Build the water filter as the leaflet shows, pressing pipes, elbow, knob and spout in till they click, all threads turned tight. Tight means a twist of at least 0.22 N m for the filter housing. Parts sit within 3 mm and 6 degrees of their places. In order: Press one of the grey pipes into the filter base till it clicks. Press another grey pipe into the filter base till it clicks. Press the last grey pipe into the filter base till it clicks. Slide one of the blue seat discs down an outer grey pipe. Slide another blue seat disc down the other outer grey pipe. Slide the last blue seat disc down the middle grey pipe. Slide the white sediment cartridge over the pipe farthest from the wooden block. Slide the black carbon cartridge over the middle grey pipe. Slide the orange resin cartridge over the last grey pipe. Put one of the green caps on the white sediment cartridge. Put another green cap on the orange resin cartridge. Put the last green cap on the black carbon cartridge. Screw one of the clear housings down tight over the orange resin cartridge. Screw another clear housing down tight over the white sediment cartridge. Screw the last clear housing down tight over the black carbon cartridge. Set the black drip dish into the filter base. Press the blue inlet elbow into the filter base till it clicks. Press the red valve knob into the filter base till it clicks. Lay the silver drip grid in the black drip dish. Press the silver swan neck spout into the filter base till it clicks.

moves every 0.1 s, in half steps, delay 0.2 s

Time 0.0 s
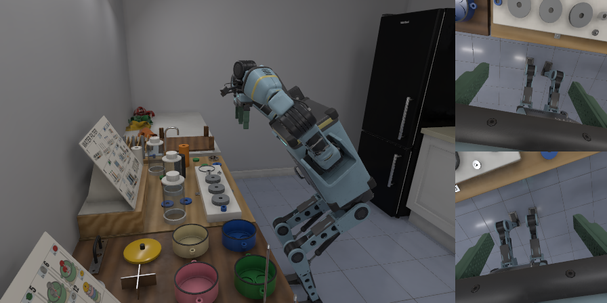C520 R517597632501600500488500599110e532569702 L517578540500600501488499599110e559561488

hold
R495500507 L505506487499500503500
R488500517 L509518469499500507500
R484500521 L515530444498500514500
R483500519 L522538425498500519500e539554425
R488500512 L526542416499500521500
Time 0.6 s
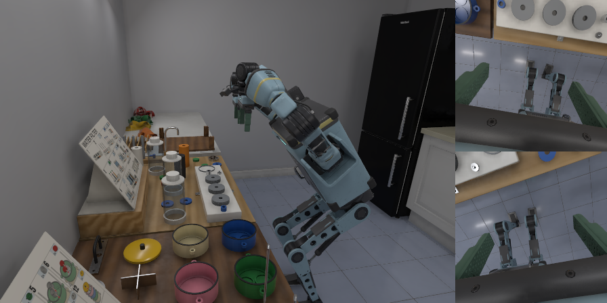C520 R515597634501600500488500599110e532570703 L518581535496600500488500599110e560562484

L526546412497500521500e554572423
L526544412497500521500e562572430
R500500500 L526546412497500521500e570574437
L524546413498500523500e577582443
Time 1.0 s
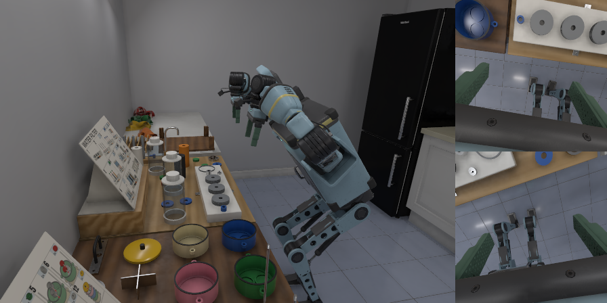C520 R513597636501600500488500599110e532571704 L524592515478598498488499599110e574579464

L525544414498500523500
L525550419496500520500
L522560431497500517500
L514560451497500512500
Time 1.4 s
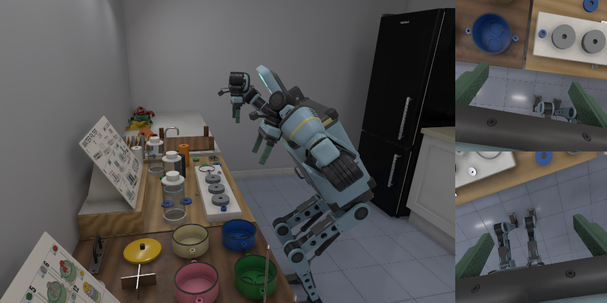C520 R513597636501600500488500599110e532572704 L529601498464593496487499599110e588593455

L506554475
L502534495
L500516500500500500500
hold
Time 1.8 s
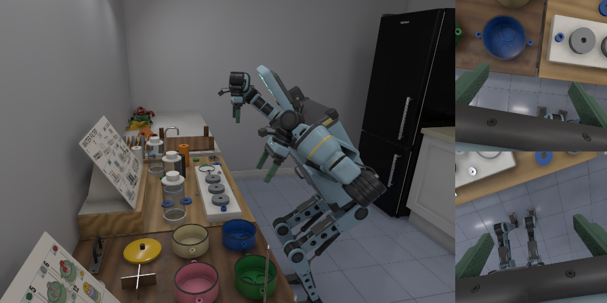C520 R513597636501600500488500599110e532571704 L532613490457590494488500599110e606605452

hold
hold
R500496500e495504498 L500496500
R501486502e481512493 L500486500e500490500
R502472499e475510490 L500472500501500502500e500480500
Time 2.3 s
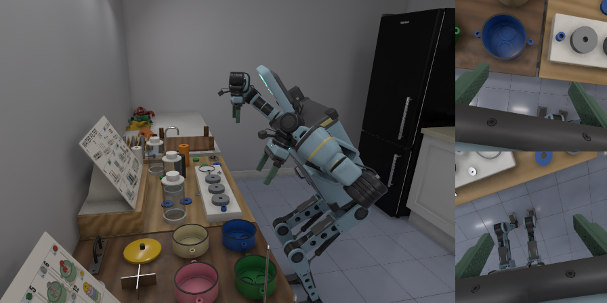C520 R513597636501600500488500599110e532572704 L532614489457590494487500599110e606605452

R500462500e481494489 L501462502e496472500
R500452500e494472492 L503450501e489466501
R500450500e504458494 L502448499e489464501
R502458499e506460499 L500458500e496466500
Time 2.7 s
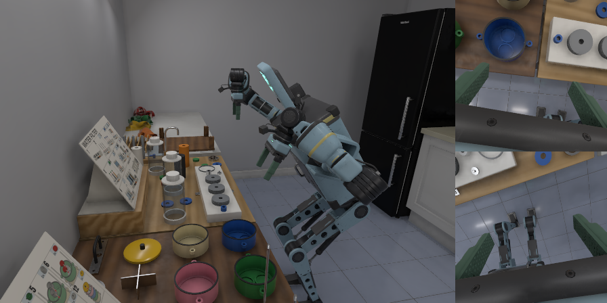C520 R513590636501600500488500599110e529570702 L532607490456590494487500599110e605599452

R500462500501500502500e506462499 L500462500e498466501
R500464500e506462499 L498464501e496468502
R500464500e505464502 L500464500e496470502
R500458500e506458499 L500460500e496468500
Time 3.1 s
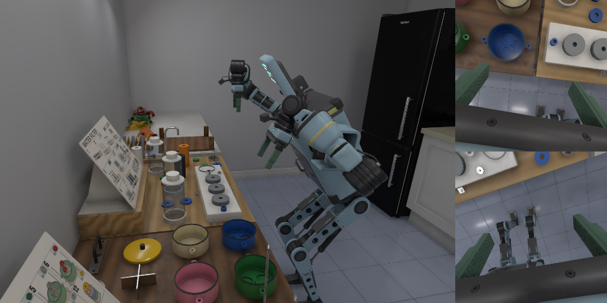C520 R513580636500600500488500599110e530561701 L532597489456590494487500599110e604591452

R500456500e506458499 L500458500e496466502
R500458500e506460499 L500458500e496466502
R500462500e506462499 L500460500e496468502
R500466500e505464502 L500464500e498470501
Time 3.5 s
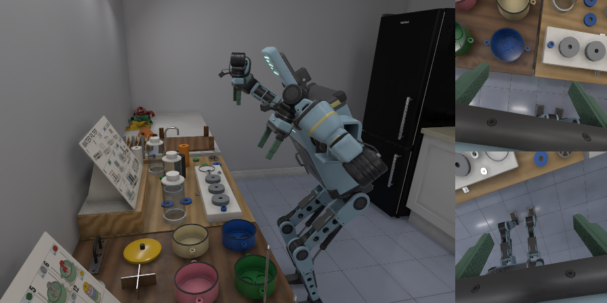C520 R513571636500600500488500599110e531552701 L533588489456590494487500599110e602584452

R500460500e506460499 L500460500e496468502
R500462500e506462499 L498462501e498468501
R500466500e504466500 L498466501e496472502
R497474499e505466502 L500474500e505470502
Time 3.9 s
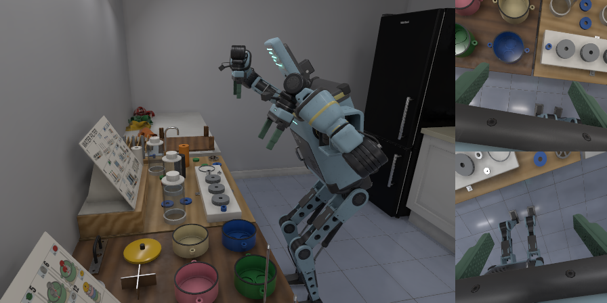C520 R513564636500600500488500599110e532546701 L533580489456590494487500599110e602579452

R497484499499500498500e506474504 L498486501e507478501
R498498501 L498498501e501492502
Le494506501
R500498500 L499498498502500499500
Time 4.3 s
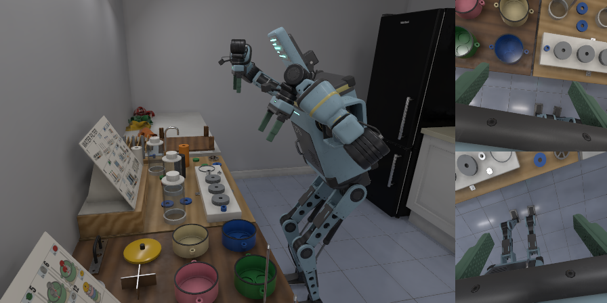C520 R513558636501600500488500599110e533539701 L532575490457590494487500599110e602572453

hold
hold
B501499501
B507496507
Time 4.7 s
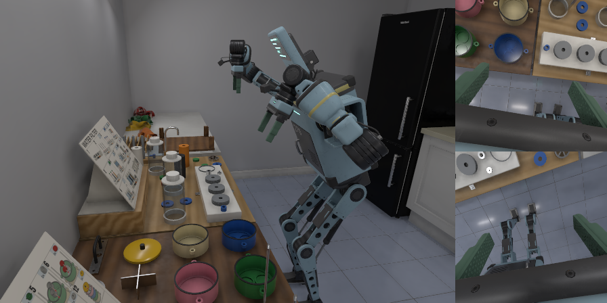C520 R513559636501600500488500599110e533539701 L532575489457590495487500599110e601573453

B516490518
B527483529
B536478539
B544474546
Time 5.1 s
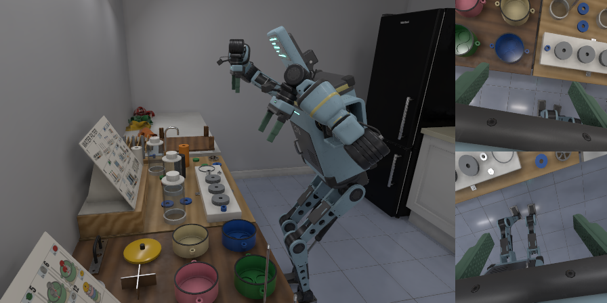C520 R510558635500600500486500599110e528539700 L532575488457590494485500599110e602573454

L498500501 B550471553
B553469557
B554468558
B554469557
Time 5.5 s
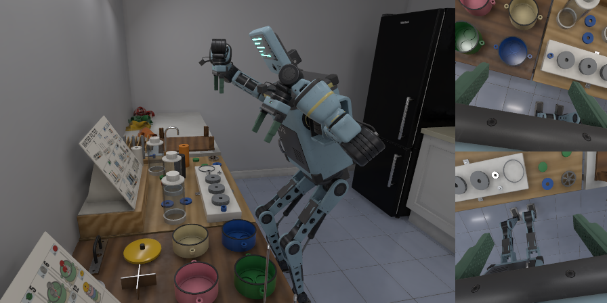C520 R486558628501600500473500596110e495539695 L528575486458590488472500596110e602573461

B550471553
B545474549
B538478541
B529483531
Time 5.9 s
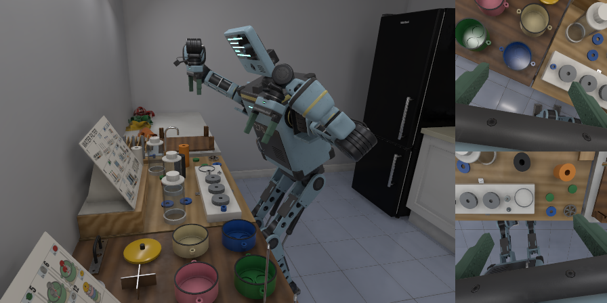C520 R457559615501600500457500590110e456539683 L523575482461590481456500590110e601573470

B520488522
B509494511
hold
hold
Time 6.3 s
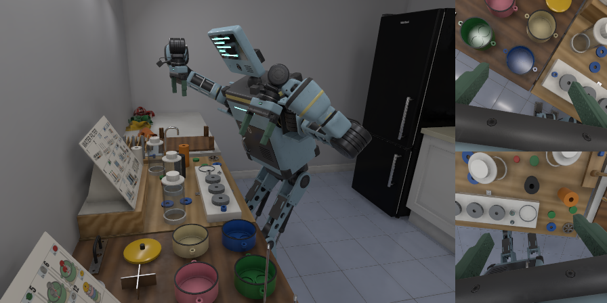C520 R442559604501600500448500585110e434539672 L521575479463590477447500585110e600573475

hold
hold
hold
hold
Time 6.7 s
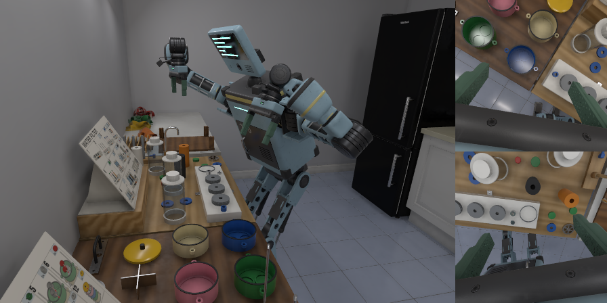C520 R443558604501600500447500585110e433539671 L522575479463590477446500584110e600573475

hold
R485514514500508500460e505498524
R463530529500516500460e511496550
R445546547500522500460e510508566
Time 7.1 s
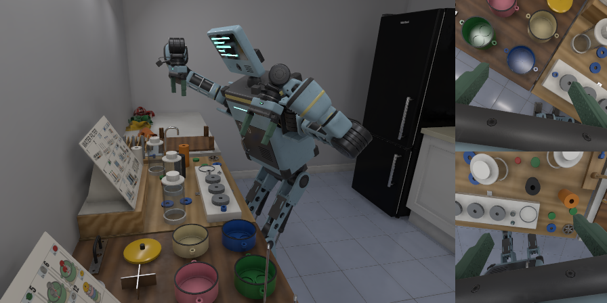C520 R442558604501600500447500585110e433539671 L522575479463590477446500584110e600573475

R434554556498526501460e505524566
R429560561500530500463
R430562558500530500500
R430562558500530500500
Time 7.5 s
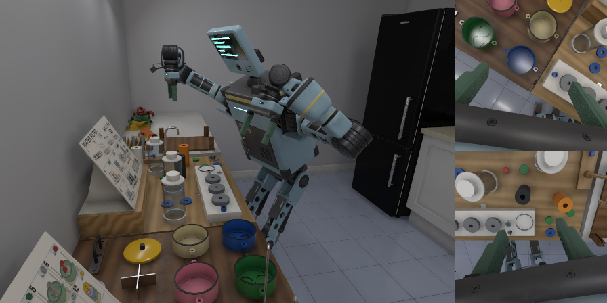C520 R430569614501600500464500593051e435544687 L522575479463590477447500584110e600573475

R429562559501530502500
R429560559501530502500
R431560560501530502500e513528540
R429560561500530500500
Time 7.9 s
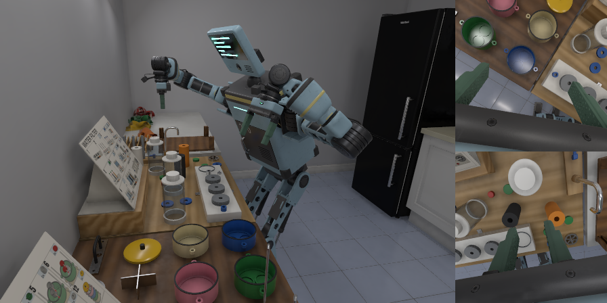C520 R416581625501600500483500599036e435551695 L522575479463590477447500584110e600573475

R429560559500530500500
R430560558501530502500
R430562558499530503500
R429562561499530503500
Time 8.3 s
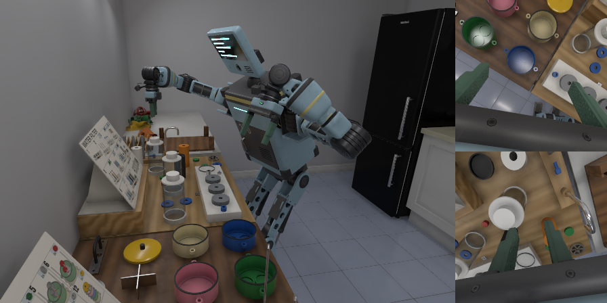C520 R399596640501600500509500600036e438560704 L522575479463590477446500584110e599574475

R431562560501530502500
R438566552500528500500
R448572543500522500500
R467568527501514502500
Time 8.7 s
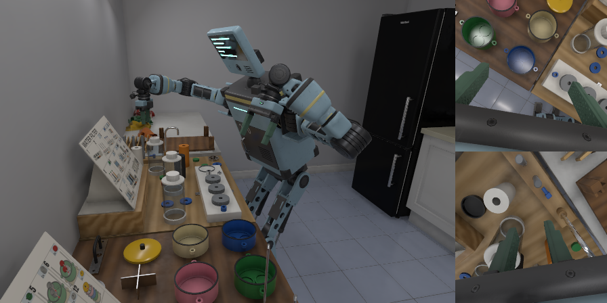C520 R384610653500600500531500595036e438565706 L522575479463590477446500584110e599574475

R484556512
R496528502
hold
R501500497
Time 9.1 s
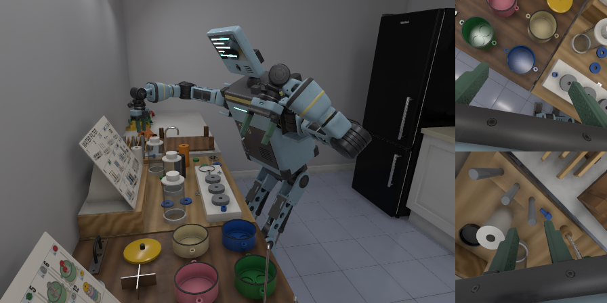C520 R378623658500600500539500592036e438569706 L522575479463590477446500584110e599574475

hold
R500502500
R500516500
R501534502
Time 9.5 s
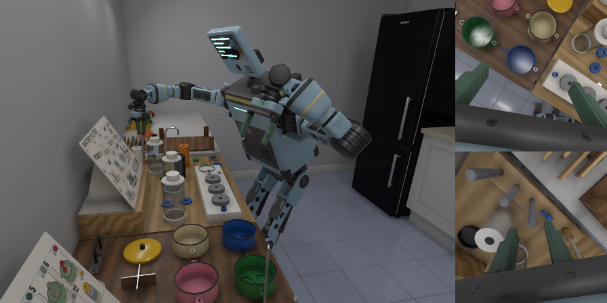C520 R378623658500600500539500592036e438569706 L522575479463590477446500584110e599574475

R501546502
R499550503
R499546503
R500538500
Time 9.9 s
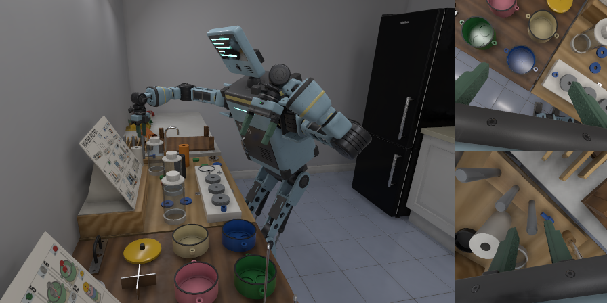C520 R378631658500600500539500592036e438571706 L522575479463590477446500584110e599574475

R502522499
hold
hold
R500500500499500498471
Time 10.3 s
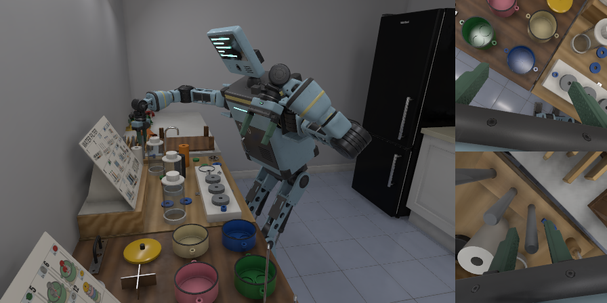C520 R378638658500600500539500592036e437573706 L522575479463590477446500584110e599574475

hold
R500500500500500500500
hold
hold
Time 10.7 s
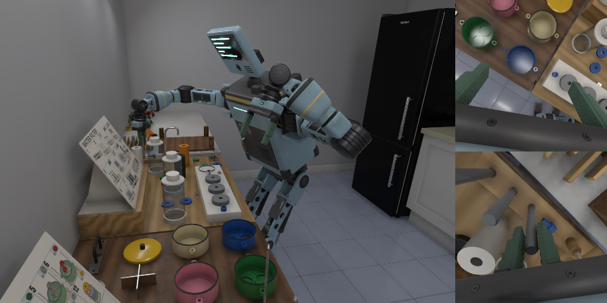C520 R378638658501600500539500592015e437573706 L522575479463590477446500584110e599574475

hold
R500474500
R500446500e504476503
R505420497
